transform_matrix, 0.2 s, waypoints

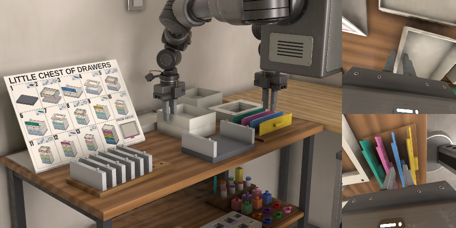R 371 -269 871, 0 0 -100, -100 6 0, 21. L 602 7 849, 0 0 -100, -7 -100 0, 21. Camera -587 1286 1361, 65 -71 -28, -74 -68 0
right matrix: -0.059 -0.998 0.000 0.371 -0.998 0.059 0.001 -0.269 -0.001 0.000 -1.000 0.871; gripper: 0.021
left matrix: 0.998 -0.068 -0.002 0.602 -0.068 -0.998 -0.003 0.007 -0.002 0.003 -1.000 0.849; gripper: 0.021

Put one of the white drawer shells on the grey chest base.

right matrix: -0.059 -0.998 0.000 0.371 -0.998 0.059 0.000 -0.269 0.000 0.000 -1.000 0.871
left matrix: 0.998 -0.068 -0.001 0.602 -0.068 -0.998 -0.003 0.007 -0.001 0.003 -1.000 0.850; gripper: 0.000
